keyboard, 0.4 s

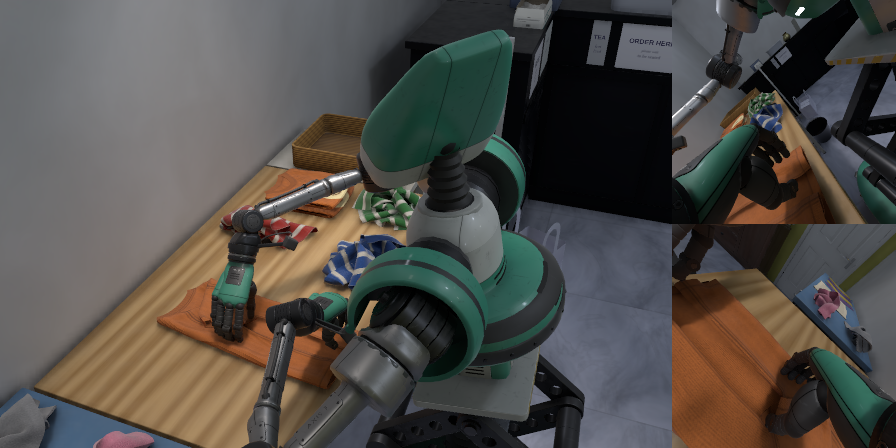R -221 959 1087, -1 100 0, -27 0 -96, 60, tips 15 10 125, 21 84 125, 4 84 125, -13 85 122, -28 87 109. L -17 920 1009, 12 96 24, -45 27 -85, 33, tips 15 -23 124, 21 -71 125, 4 -71 125, -13 -71 122, -27 -73 110. Base. Camera 978, -1 55 84, 100 3 0

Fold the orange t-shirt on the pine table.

L> a16 r14 s22 k3 q4 j1
